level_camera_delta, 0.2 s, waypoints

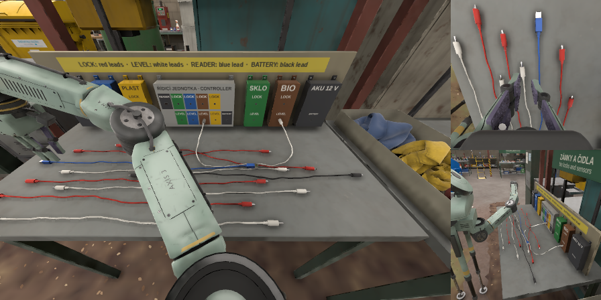R -534 317 342, -7 100 0, 9 1 100, 21. Base. Head 0 42. Camera 407, 0 67 74, 100 0 0

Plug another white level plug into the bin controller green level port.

R479505493501493500500 B500500500
